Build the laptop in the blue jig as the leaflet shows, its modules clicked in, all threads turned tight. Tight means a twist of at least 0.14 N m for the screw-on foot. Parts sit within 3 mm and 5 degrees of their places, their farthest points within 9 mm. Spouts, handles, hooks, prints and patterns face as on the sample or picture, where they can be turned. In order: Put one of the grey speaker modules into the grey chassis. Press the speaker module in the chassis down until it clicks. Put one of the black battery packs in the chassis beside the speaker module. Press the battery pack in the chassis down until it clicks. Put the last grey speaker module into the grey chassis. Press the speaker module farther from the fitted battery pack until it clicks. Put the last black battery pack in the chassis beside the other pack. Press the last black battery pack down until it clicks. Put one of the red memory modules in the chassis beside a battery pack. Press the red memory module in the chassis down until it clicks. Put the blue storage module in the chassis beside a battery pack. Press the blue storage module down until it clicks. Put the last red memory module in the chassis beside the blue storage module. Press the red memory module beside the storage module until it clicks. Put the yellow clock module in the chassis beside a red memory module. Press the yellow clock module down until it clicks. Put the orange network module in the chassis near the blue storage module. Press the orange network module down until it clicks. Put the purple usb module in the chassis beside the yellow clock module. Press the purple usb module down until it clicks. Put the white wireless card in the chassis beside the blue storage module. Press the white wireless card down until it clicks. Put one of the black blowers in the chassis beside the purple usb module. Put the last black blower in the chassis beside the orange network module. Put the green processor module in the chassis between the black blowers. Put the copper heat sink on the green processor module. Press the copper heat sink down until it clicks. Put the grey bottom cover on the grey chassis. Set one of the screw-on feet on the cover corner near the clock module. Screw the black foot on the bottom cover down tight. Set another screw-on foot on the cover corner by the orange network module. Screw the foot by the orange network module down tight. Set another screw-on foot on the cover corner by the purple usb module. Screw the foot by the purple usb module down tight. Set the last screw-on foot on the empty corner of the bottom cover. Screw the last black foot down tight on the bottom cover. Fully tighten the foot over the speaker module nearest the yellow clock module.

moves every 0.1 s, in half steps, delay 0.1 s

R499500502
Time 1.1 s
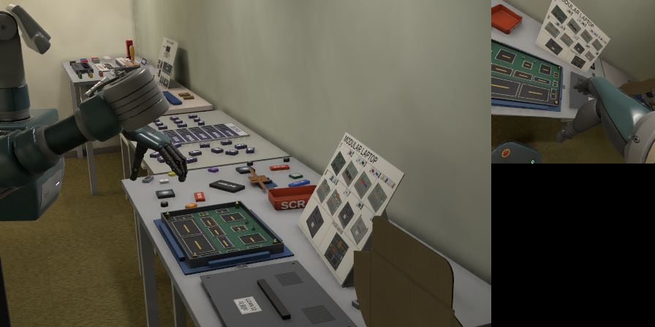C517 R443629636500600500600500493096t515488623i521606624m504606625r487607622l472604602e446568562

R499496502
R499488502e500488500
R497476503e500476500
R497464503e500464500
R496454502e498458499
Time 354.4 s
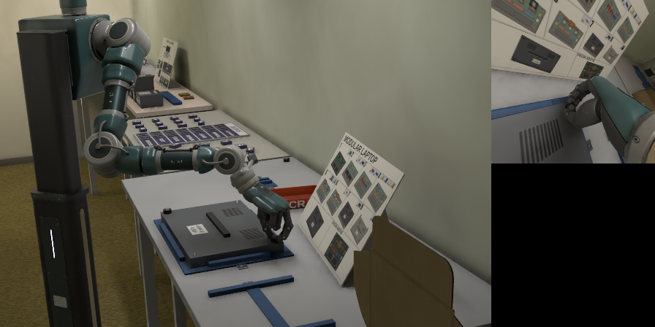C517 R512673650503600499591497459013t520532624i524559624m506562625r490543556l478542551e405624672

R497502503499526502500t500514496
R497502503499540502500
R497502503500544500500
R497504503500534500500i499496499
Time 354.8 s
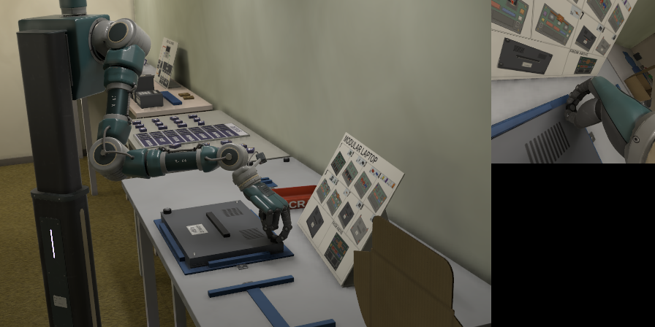C517 R513672650503600498579497439013t518532624i523558624m506563625r490543556l478542551e408630679

R496504502499524502500t502513496
R496504502499520502500t501512496i499498499m499490496
R496504502499518502500t501511496m499490496
R496504502502518501500t502510497
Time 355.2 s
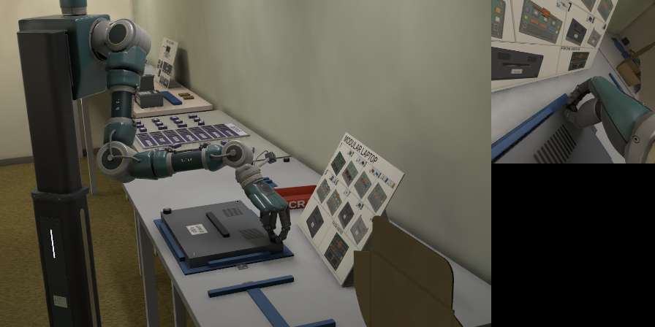C517 R513672650502600498569497428013t516533624i523558624m506564626r490543556l478542551e411632684

R496504502502518501500t502511496m500487495
R496504502500520500500t503516495i499496499m500484494
R493504502499520502500t503517494m499484493
R493504502500520503500t503518494m499483493
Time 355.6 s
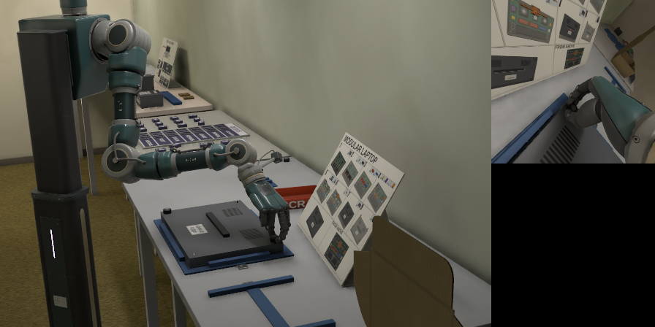C517 R513672650503600497560496420012t517534623i523557624m507565626r490543556l478542551e414634687

R493504502500518503500t502515495m499486495
R493504502502518501500t501510497i500499500m500488496
R493504502502526501500
R493506502500540503500t500508498i500501500
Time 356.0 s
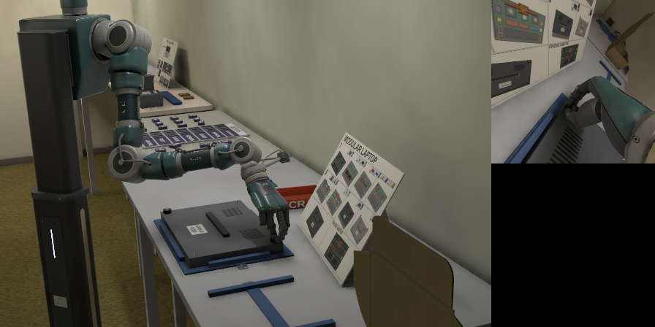C517 R513672650502600498548497412011t517535623i523557624m507566626r490543556l478542551e417636691

R493506502500544503500t500507498m498488496
R492506504500536503500t500505498i500502500
R489506504500524503500t500504499m498489496
R491506505502520501500
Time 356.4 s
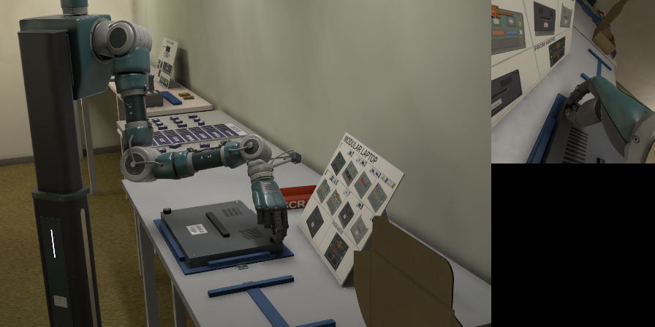C517 R513672650502600496526496403013t516535623i523558624m507566626r490543556l478542551e424638696

R492506504502520501500t500508497i500498499m499485494
R492506504503520503500t501510496i500497499m499483493
R491506505502516504500m499484494
R491506505t501512496m499481492
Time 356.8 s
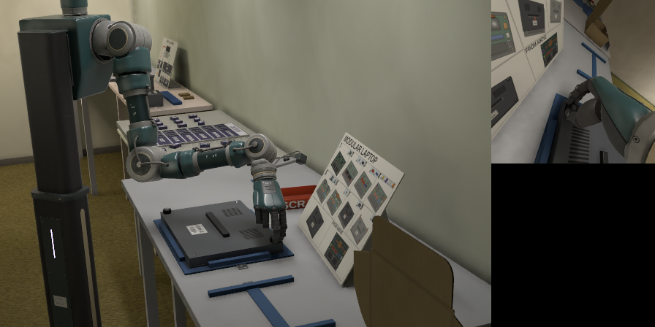C517 R513672650501600497514497401012t516535623i524557624m507566626r490543556l478542551e428638698

Rt501515495i499497500m498479491
Ri499497499
Rm498481492
Rt501511496i499498499m499487495
R492504504t500504499i500499500m500495499
R492502504t500499500i500501500m500501500
Rt500498500i500501500m500501500
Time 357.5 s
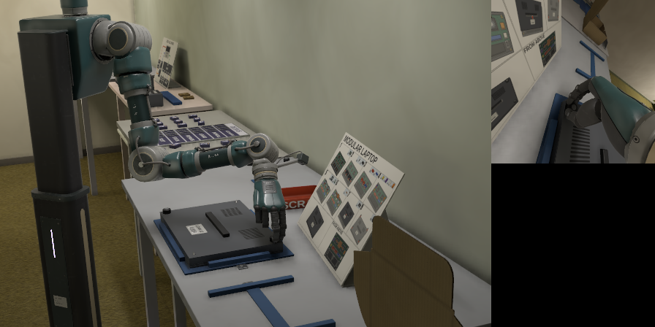C517 R513672650501600497513496401013t516535623i524558624m507568626r490543556l478542551e428638698

R493500502t500498500i500502500m500501500
R493498502t500497500i500502500m500501500
R494496501t500494500i500507500m500503499r500499501l500499501
Rt499494501i500510501m499502499r500499502l501498503
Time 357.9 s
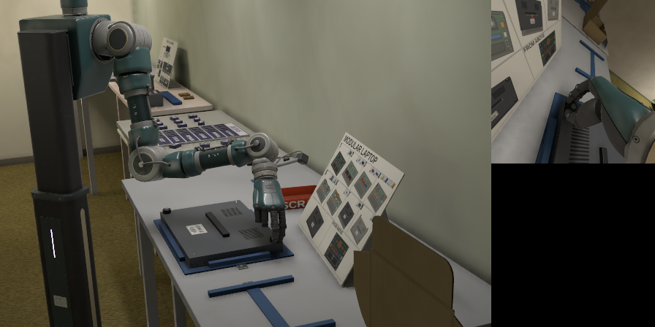C517 R513672650500600497512497401020t516531623i525562625m507571626r490543556l478541551e428638699

Rt499494501i499510500r500499505l501498505
Rt499496501i498507500m499499499r500499504
Ri499501500m500498499r500499506
Rm500498500r500499505l500500502
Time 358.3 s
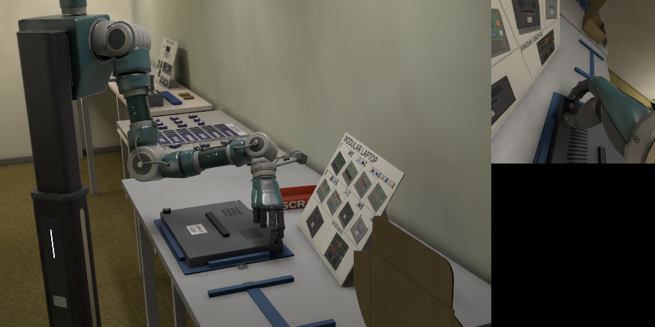C517 R512671650500600497512497401031t515525624i523572625m506571625r490541561l479539556e428638698

Rt500499500r500499505
Ri500498500r500500502l500500502
R500498503i500499500r500500501l500500502
Rr500500501
R500500503
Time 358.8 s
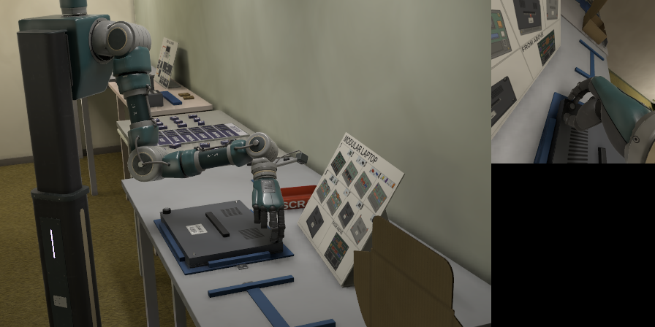C517 R513671650500600497512497401030t515525624i523569625m507570625r490540565l478539558e428638698

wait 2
Rl501500501
R499498502501500498500
R498500499504500498500
R497500497506478499500
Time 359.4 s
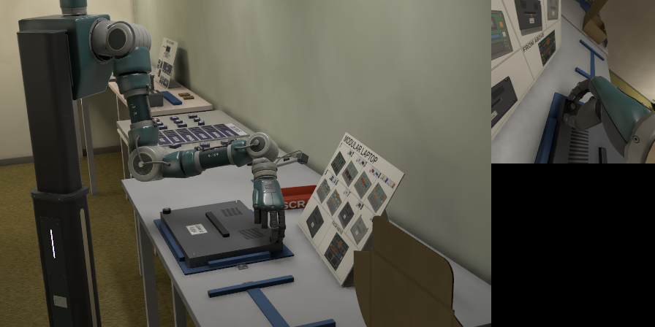C517 R513671650500600498512498401030t515524624i523569625m506570626r490540566l479539560e428638698

R497500497504436501500e444488452
R497498497501404498500
R495496496501392498500
R497496497501390498500
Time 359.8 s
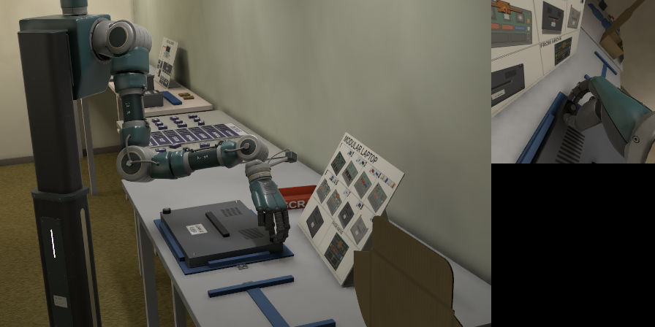C517 R513672650500600500555500417030t515524624i523569625m506570626r490540566l479539560e415634687

R500496497501388498500
R501496498501390496500
R501494498501394496500
R500494500501400498500
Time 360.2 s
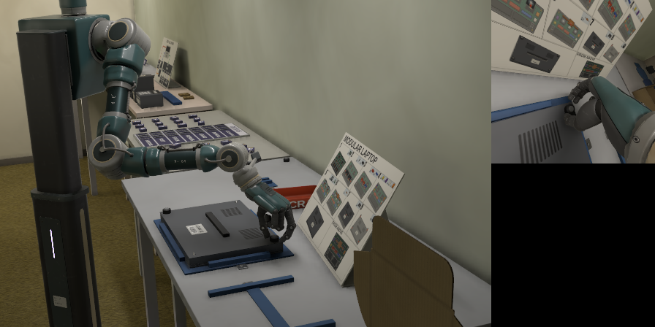C517 R513672650500600500598500478030t515524624i523569625m506570626r490540566l479539560e406619666

R500496500501402498500e534432435
R500498503501402498500
R500498503501398498500
R499496504501392498500
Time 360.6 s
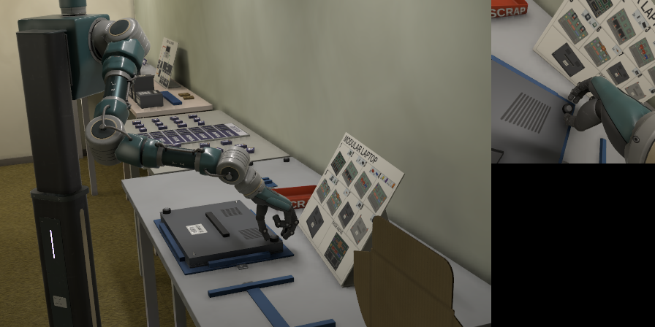C517 R512672650500600500590500545030t515524624i523569625m506570626r490540566l479539560e415608656

R500496503501390498500
R501498506501396498500
R501500506501430498500
R499502504500470500500
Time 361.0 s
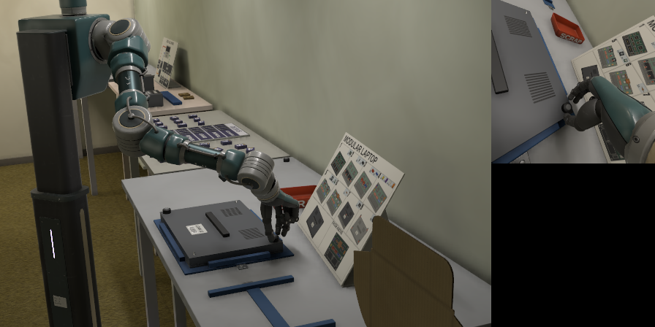C517 R513672650501600500538499593030t515524624i523569625m506570626r490540566l479539560e434603655

hold
R496500502
hold
hold
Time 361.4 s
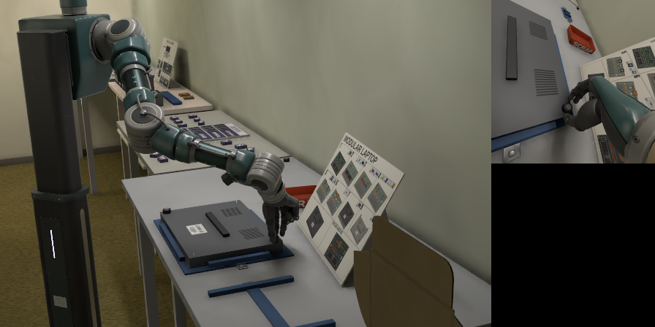C517 R513672650501600500532499595030t515524624i523569625m506570626r490540566l479539560e435603655

hold
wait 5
R497498503
hold
hold
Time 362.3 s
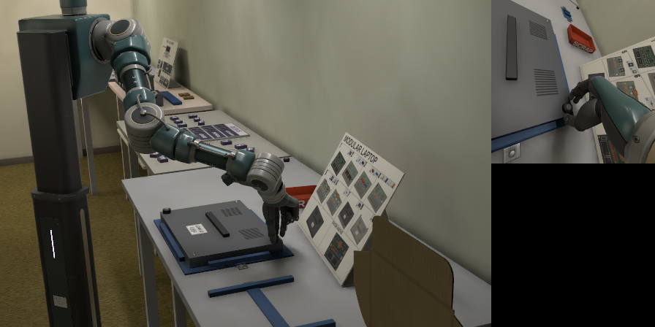C517 R512672650501600500532500595030t515524624i523569625m506570626r490540566l479539560e434603655

R497498503
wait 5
R494500501503500500500t500504500i500496500m500495500
R491502498504500498500
R493502499504500498500i500496500m500494500
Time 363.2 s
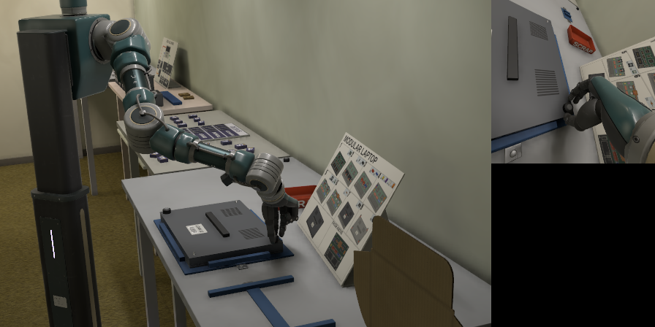C517 R512673649501600502532498595024t515527624i523567625m506566626r490540566l479539560e434603655

Rt500504500i500496500m500495499
Ri500496500
Rt500503500i500496500m500499500
R497500503t500506498i500498499m500497498r500500499
Rt502520493i499491497m499490496r500500497l500500498
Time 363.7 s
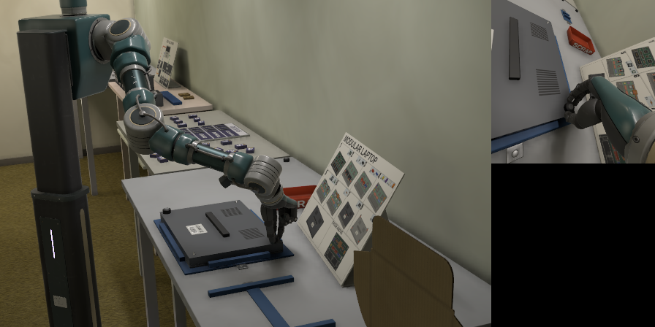C517 R512673649501600503532497595018t515530624i524563625m507563625r490540566l479539560e434603655

Rt503532486i498485494m499484492
Rr500500497l500500497
Rt504530487i497484494m499484493r500500497l501500497
R496498505500512500500t503527489i497486495m499486494r500500497
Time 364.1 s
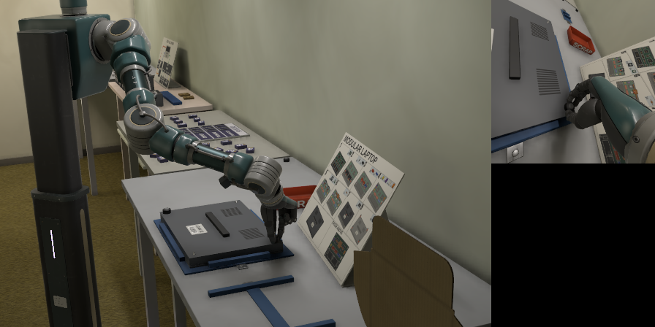C517 R512673649501600503532497595014t515532623i524562625m506561624r490540563l479539557e434603655

R496498505500532500500r500500497l501501498
R497498503500548500500t503523492i498489497m500490496r500500497l500500498
R499498502500554500500t505522492l500500498
R499498502500548500500t507519493i498491497m501490496r500501497l500500498
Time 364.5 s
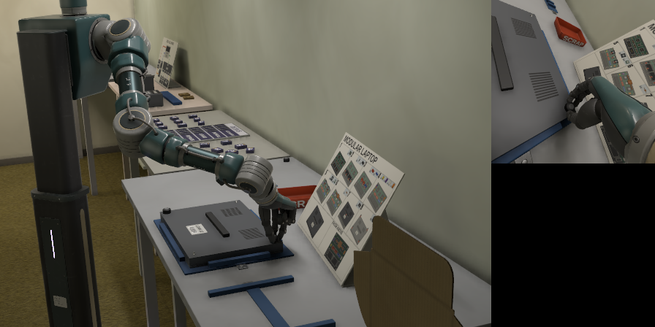C517 R511673650502600503557497582014t511532623i524561625m505562625r491540559l479540554e425606655

R499498502498534499500t507516495i498493498m501491497l500501498
R502498501498524499500t508513496i498494498m500492497
R499498502498520499500t509512497i498495498m499492497r499501499l500501499
R499498502500520500500t510511497i499496498r499501499l500501499
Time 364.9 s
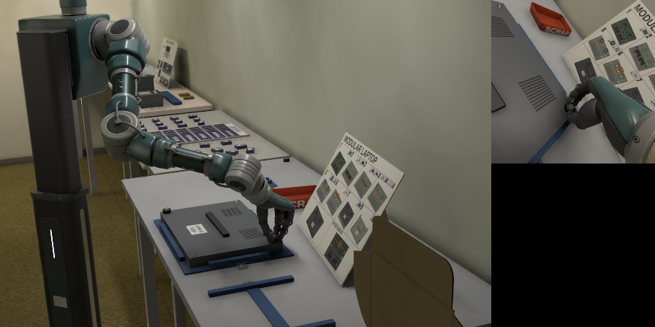C517 R511673650503600502572497569015t511532623i524562625m506562625r491541557l479541552e419608656

R499498502500518500500t510510497m500493497
R499498502500518500500t510513497i499494498r500501499l500501499
R496498505500518500500t509516495i498490497m500492496r500502499
R495498506500520500500t509520493i497488496m499491495
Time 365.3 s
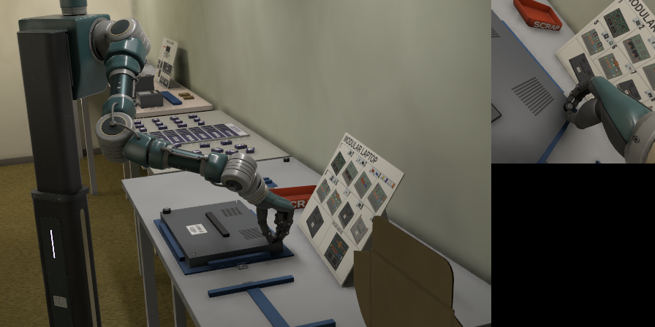C517 R512673649503600502580497560014t513532623i524563625m506560625r490542556l478542551e416608656

R496498505500520500500m499491496
R496498505500518500500t511519493
R496498505500518500500
R496498505500520500500
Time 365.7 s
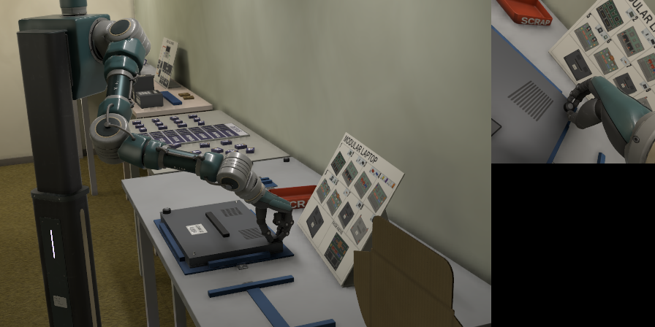C517 R511673649503600502587496549013t511533623i524563625m506560624r490543556l478542551e412609657

R498498506499520502500t512517494m500492497
R498498506499518502500i498489497
R499498504500518500500t513516495m500493497
R496498505500520500500t513515495
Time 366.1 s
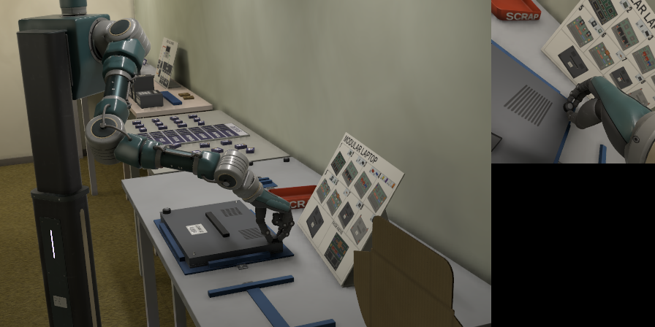C517 R512673649503600501593497537013t512533623i524563625m506559624r490543556l478542551e410610657

R497500507500520500500t512514496i498490497m500496498
R497500507500526500500t511512496i498491497m500498499
R497500507500540500500t509511497i498492497
R497500507500550503500i498491497
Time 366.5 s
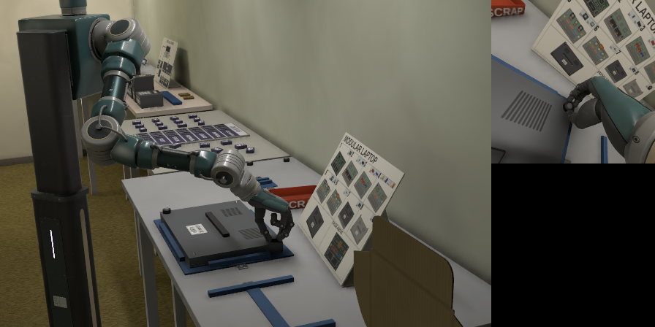C517 R511673649504600500598496519014t513533623i523564625m506559624r490543556l478542551e406611659

R498500509502556501500t510512497i498490497
R498500509500556500500t509515495i498489496m500495498
R498502509500556500500t510516495m500494498
R499502507499556502500
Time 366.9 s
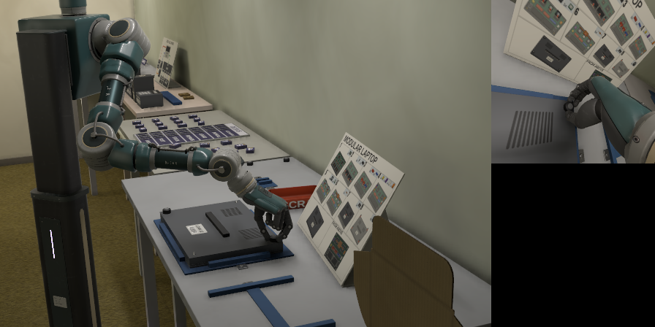C517 R511673650504600500598496482015t514532624i523563625m506560625r490543556l478542551e403618665

R498502506500556503500t509517494m499492497
R498502506499550502500t510518494i499489497
R498504506499536502500t508519493m499491496
R498502506499524502500t508520493
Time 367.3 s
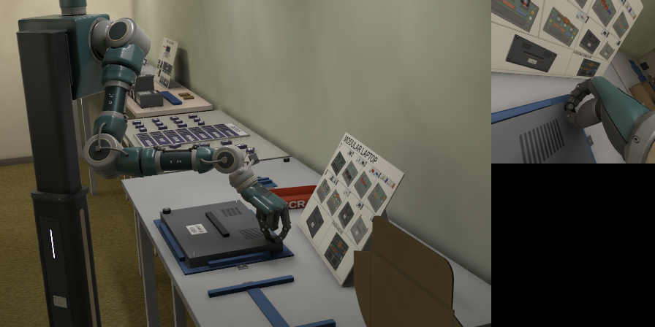C517 R512672650503600499587496451015t517532624i524562625m505561625r490543556l478542551e405626675

R497504503502520501500t505519494i498490497
R497504503502520501500t505518494
R497504503499520502500t505517494i498491497
R497504503499520502500t506516494i498492497
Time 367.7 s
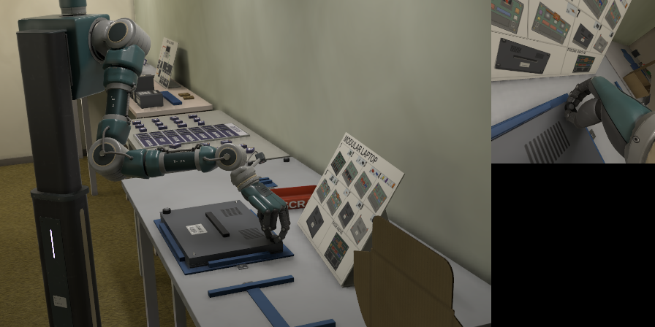C517 R512672650503600499580497440015t516532624i524561625m505562625r490543556l478542551e407629679

R497504503499520502500t506516495m501491496
R497504503500518503500t507515495
R496504505500518503500t507518494m500490495
R497504503502520501500
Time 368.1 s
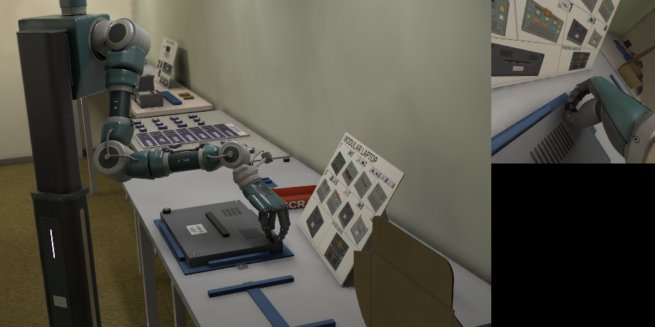C517 R512672650503600498572497431015t516532624i524561624m506563625r490543556l478542551e409632683

R495504503500520500500t506520493i498491497m499487495
R495504503499528502500t506522492i498490497m500486494
R495504503500540503500m500485494
R496504502500544503500
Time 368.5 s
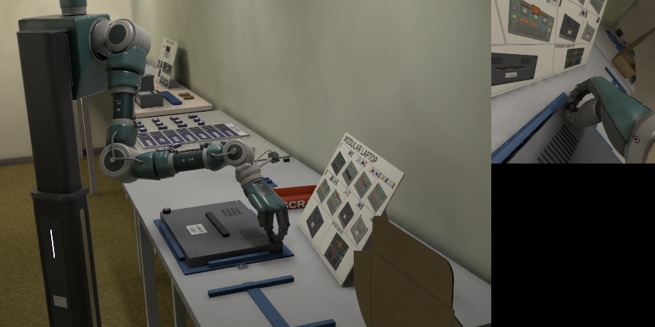C517 R512672650503600498558497418013t519534624i524559624m507564625r490543556l478542551e414635688

R493504502500536503500t503519493i498492497m499486494
R490504502500526503500t500515494i498494498m499487495
R490504502500520503500t497511496i498496498m499488495
R490506502500520503500t496508497i499497499
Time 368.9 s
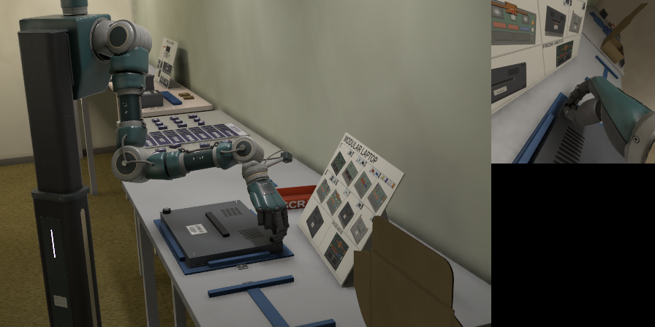C517 R513672650503600498541497409009t522537623i523558624m507565626r490543556l478542551e419637693

R489506501500520503500t496508497i499497499
R487506503500528503500t496508497
R487506503500540503500t496509497m499486495
R487506503502540504500t497510497m499485494
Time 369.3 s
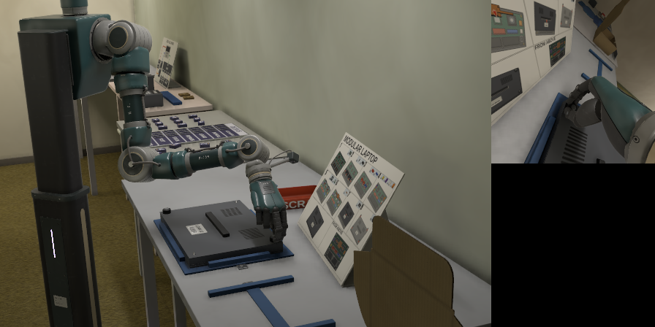C517 R513672650503600497523496403011t519536623i523558624m507566626r490543556l478542551e424638697

R487506503502526504500t498512496m498484494
Rm498485494
Rt499511496
R497498500500500500500i499498499
